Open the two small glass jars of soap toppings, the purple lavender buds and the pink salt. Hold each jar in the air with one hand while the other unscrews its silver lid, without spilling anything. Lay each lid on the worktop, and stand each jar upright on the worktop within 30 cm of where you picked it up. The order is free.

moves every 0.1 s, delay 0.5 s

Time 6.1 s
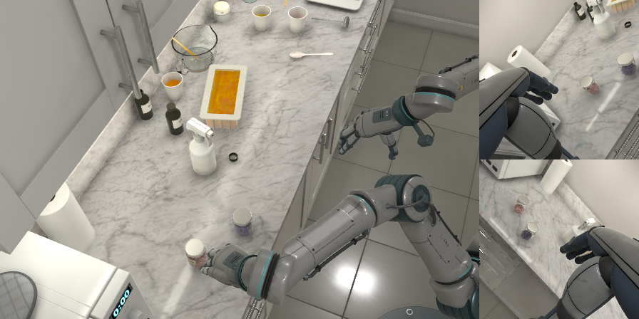C553 R559736429500600499402500520093t515490622i521603619m504605623r487605619l472601598e648721475 L483739358500600500571501429093t515510622i521397619m504395623r487394619l472398598e565714384

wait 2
Li501500500r500508502l500502501
Li502500500m501500500r500536501l501519507
Lm502500500r501558485l504543503
Li502500500r503562465l509561482
Lr504541461l509550468
Lr503518471l507528470
Lr501503488l503508483
Lr500501495l502502494
Lr500501497
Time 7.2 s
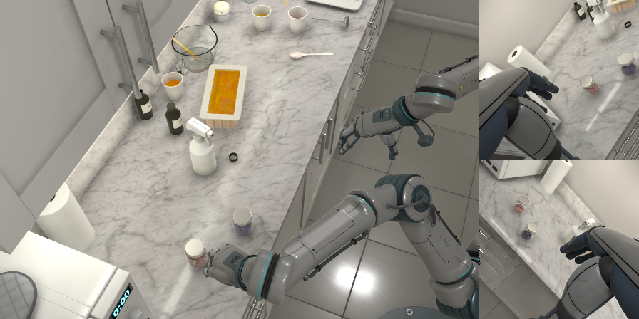C553 R559736429500600499402500520093t515490622i521603619m504605623r487605619l472601598e648721475 L483739358500600500571501429093t515510622i523397619m505395623r487427621l473417605e565714384

Ri501500500r500493502l500498501 Lr500501497l501500498
Ri502500500m501500500r500464501l501481507
Rm502500500r501441485l504457503
Ri502500500m502500500r503438464l509439482
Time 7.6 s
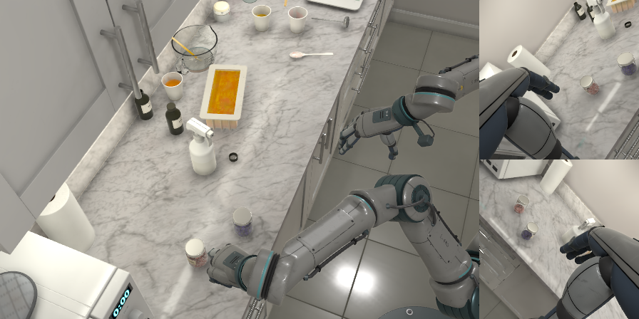C553 R559736429500600499402500520093t515490622i521603619m504605623r487605619l472601598e648721475 L483739358500600501571501429093t515510622i524397619m506395623r491468581l481467574e565714384

Rr505459461l509450468
Rr503483471
Rr501497489l503492483
Rt500501500i500499500m500499500r500499495l502498494 Lt500499500i500501500m500501500
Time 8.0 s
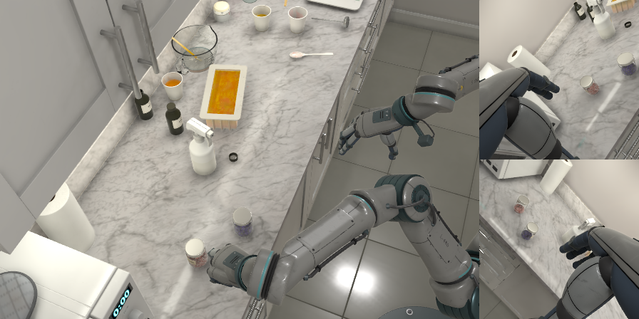C553 R559736429500600499402500520093t515490622i523603619m504605623r487585623l472592603e648721475 L483739358500600501571501429093t515510622i524397619m506395623r491468579l482468570e565714384

R501501502500502500500t500512500i500490503m500488500r500499497l501499497 L500501502502500502500t500489500i500509503m500511500
R502503506500506500500r500499497 L499503505505501504500t500486502i499506502m500507501r500501498l501500499
R505506510500511500500t500511500m500489500 L498505509508502507500t500496500i500503501m500504500r500500499l500500501
R507508513500515500500 L497507512511502509500t500497500i500503501m500503500l500500501
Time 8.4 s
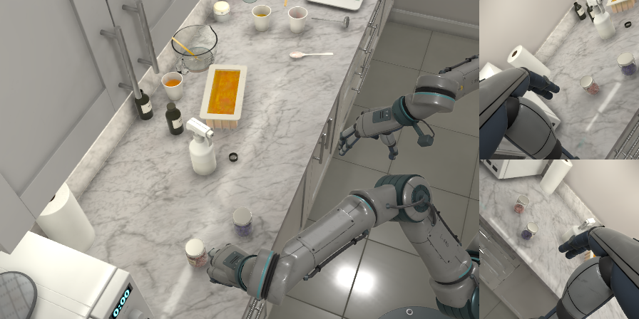C553 R559736429500600499402500520093t515490622i524603619m506605623r491532582l481534575e648721475 L483739358500600501571501429093t515510622i524397619m506395623r491468578l482468570e565714384

R507508515500517500500t500504500i500495501m500495500 L497509514513503510500t500490500i500505501m500506500r500500499l501500500
R507509516500518500500t500505500i500497501m500498500 L497511516515503510500t501469497i499515502m500516499r500501496l501501497
R507510516501517500500t501521498i499490501m500490499r500499496l501500497 L497512516515503510500t500494500i500504501m500504500r500501499l501500500
R507510517501518500500t500506500i499496501m500496500r500500499l501500499 L497513517516503509500t500509499i500498500m500497500r500500501
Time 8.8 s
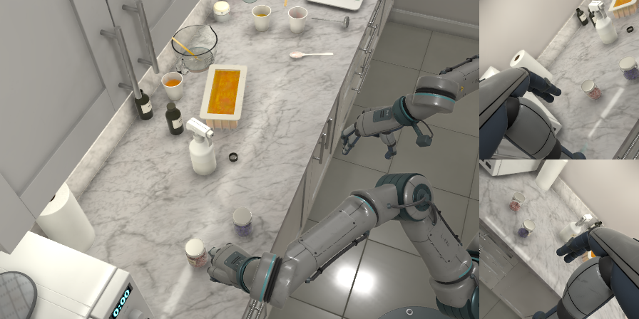C553 R560737431500600499403500526079t515500622i524595622m506595623r491532579l481532571e649721475 L483740359495600506570507429082t515500623i524403621m506403623r491469578l482468570e566714385

R508510517500519499500t501518498i499489501m500489499r500499496l501500497 L497513518517503508500
R507509516500519499500t499490500i500503499m500504500r500500501l500500502 L497514518517503508500i500496499
R507510516500518500500i501504499 L497516518517502506500
R507510516501517500500i501507499l500500502 L497518519518502504500
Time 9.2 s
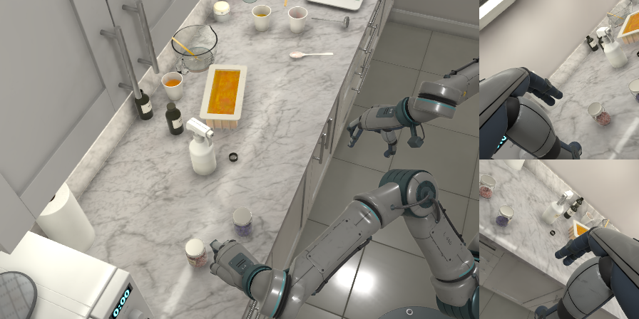C553 R563741438499600499413500550069t515506622i524590623m506590623r491532579l481532571e652719475 L481744367482595527564532430056t515483622i523412623m506412623r491469576l482468569e569713387

R507510517501518500500t500494500 L498520520518502503500t500501500
R507509516500518500500 L498521520518502501500
R508509516500518499500 L499523521518501498500e488508498
R507510516500518499500 L500524522518500496500
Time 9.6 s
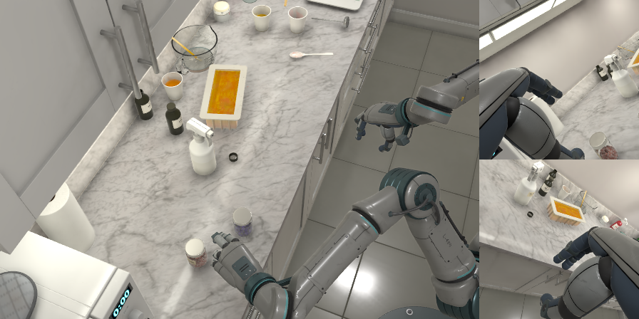C553 R566745445500600499431500572053t515516622i523584623m506584623r491531577l482532569e655717475 L480750375472582550555556439076t515498622i524407622m506406623r491469578l482468570e569712386

R507510517500518500500 L502525521517499493500
R508510517501518500500e499500499 L503525520516498490500
R508509516501518500500 L504525518513496488500
R507510516500518499500 L505524516512495487500
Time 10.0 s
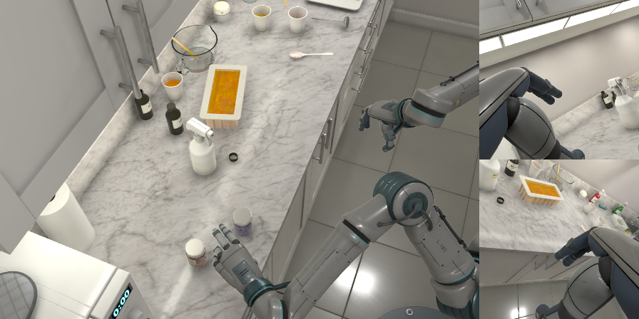C553 R570749452499600500453500588067t515506622i524589623m506589623r491531578l481532570e657716474 L479758385472564572552573456077t515499622i523406622m506406623r491469578l482468570e566713384

R507510517500518499500 L506523515510494487500
R507510516500518500500 L506522513508493486500
R508510516500518500500 L507521512508492485500
R508509516500518500500 L508519511507491485500
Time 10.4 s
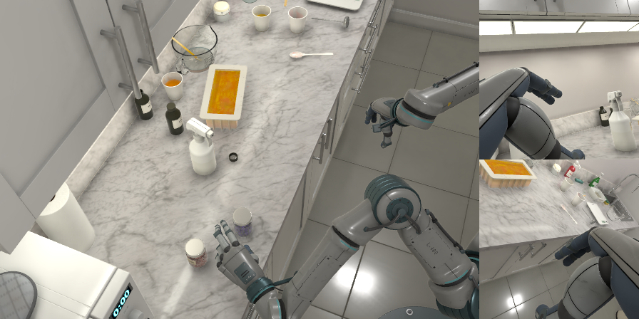C553 R573754459499600500479500598067t515506622i524589623m506589623r491531578l481532570e657715473 L480768395477547585563574476078t515499622i523406622m506406623r491469578l482468570e561717385

R507509516500518500500 L508518510505491485500
R507509516501518500500 L508517508504490485500
R508510517501518499500 L508517507504489486500
R508510517500518500500 L508516507503489486500
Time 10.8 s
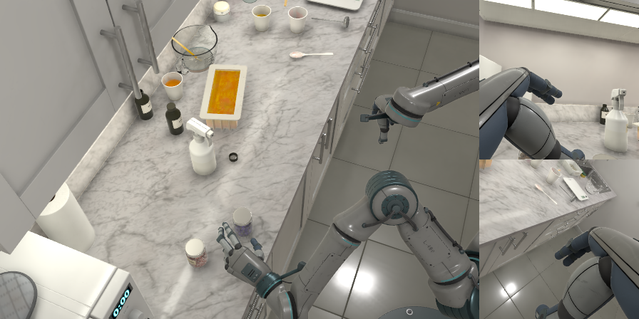C553 R576758467499600500507500600067t515506622i524589623m506589623r491531578l481532570e656715472 L483778401478539589579561493078t515499622i523406622m506406623r491469578l482468570e562719388

R507510516500518500500 L508516507502489486500
R507510517500518500500 L509515506502488486500
R507510516500518500500e496499497 L508515505501487486500e516487496
R508509516500518500500e496497495 L508514505500487487500e513484488
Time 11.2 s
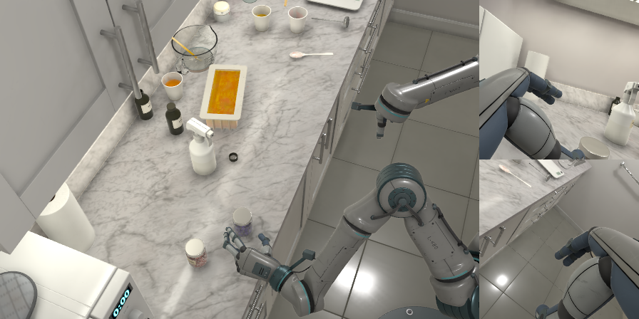C553 R580762474500600500534500594067t515506622i524589623m506589623r491531578l481532570e655715472 L486786405473537589590541510078t515499622i523406622m506406623r491469578l482468570e567718392

R507508515500517500500e496499497 L508513505500487488500
R507509515500517499500e495501499 L508512505500488489500
R506508513500514499500e496501499 L506509504499490491500
R504506510500509500500e498500499 L504507503499493493500e508494496
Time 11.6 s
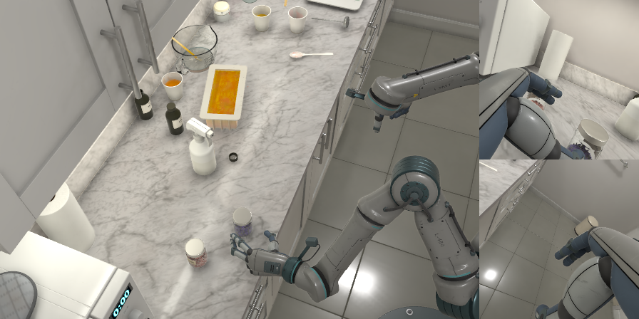C553 R583767481500600500559500581067t515506622i524589623m506589623r491531578l481532570e654716473 L489793407466541585594521528078t515499622i523406622m506406623r491469578l482468570e574714393

R502503505500505500500 L502504501500496495500e503495494
R500500500501502500500 L501501499500498498500e501498497
hold
R500500500
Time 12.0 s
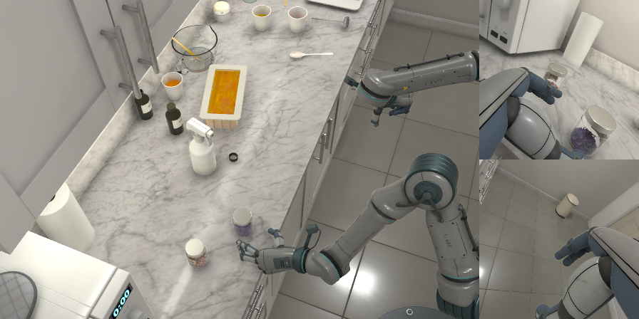C553 R586770488500600500578500563067t515506622i524589623m506589623r491531578l481532570e652715471 L493799409458547578589505545078t515499622i523406622m506406623r491469578l482468570e580710391

hold
hold
R500500500500505500500 L495505507
R500500500500512500500e493499494 L490510515
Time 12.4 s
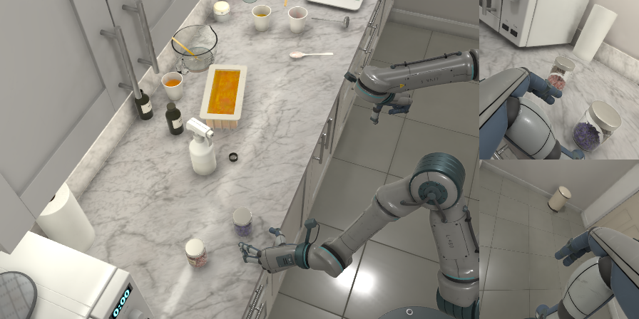C553 R587772490500600500582500557067t515506622i524589623m506589623r491531578l481532570e651715471 L493800409457550575586500550078t515499622i523406622m506406623r491469578l482468570e582708390

R499501500500519500500e488496486 L487512521
R499500501500526500500e483495481 L486511523e485509503
R500499500500533500500e480497478 L487509521e485507500
R500499499500536500500e479500480 L489506517
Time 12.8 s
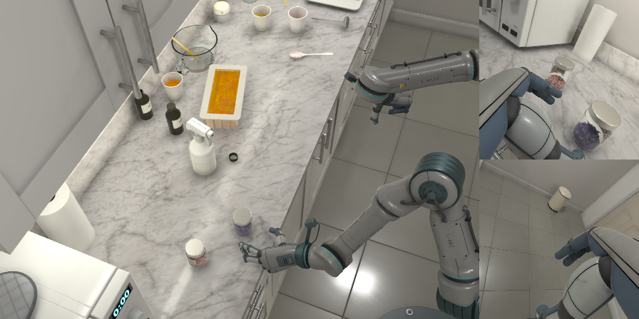C553 R587772490500600500582500557067t515506622i524589623m506589623r491531578l481532570e651715471 L493800410457550575586500550078t515499622i523406622m506406623r491469578l482468570e582708390

R500499500500534500500e482503485 L491503516
R500500501500529500500e487505492 L493502513
R501501501500521500500 L496501507
R501500500500514500500
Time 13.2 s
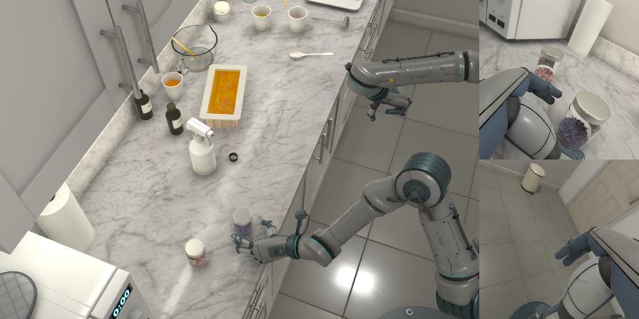C553 R587772490500600500596500526067t515506622i524589623m506589623r491531578l481532570e646714466 L488805419457550575587500550078t515499622i523406622m506406623r491469578l482468570e577712393

R500500499500507500500
R500500500 L500500500
R500500500
hold
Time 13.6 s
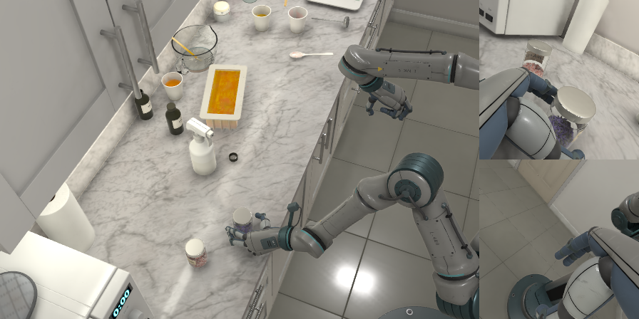C553 R587772490500600500597500478067t515506622i524589623m506589623r491531578l481532570e638715459 L484807425457550575587500550078t515499622i523406622m506406623r491469578l482468570e575715395

Lt500495500i500505501m500504500
hold
Li500505501
Lt500497500i500504500m500504499
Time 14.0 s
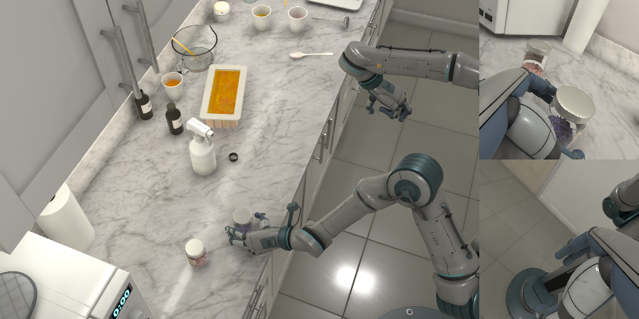C553 R587772490500600500595500469067t515506622i524589623m506589623r491531578l481532570e637716460 L484807426457550575587500550078t515499622i523406622m506406623r491469578l482468570e575716396

Lt500497500m500504499
Li500504500m501505500
Lt500497500i500506500m501505500
Lt500497500i500506500m500505500
Li500505500m500505500
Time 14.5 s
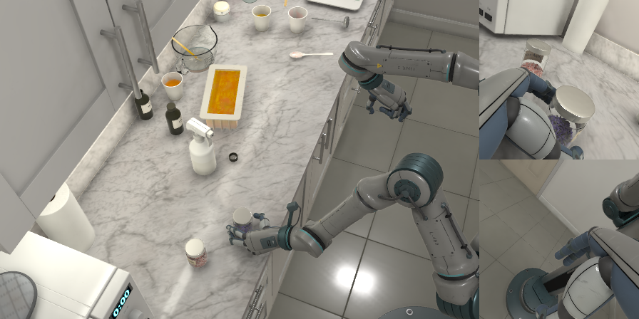C553 R587772490500600500595500469067t515506622i524589623m506589623r491531578l481532570e638716460 L484807426457550575587500550069t515494622i523411623m506410623r491469578l482468570e575716396

Lt500497500i500505500m500505500
Lt500497500i500505500m500505500
Lt500496500i500505500m500505500
Lt500501500i501500500m500505500
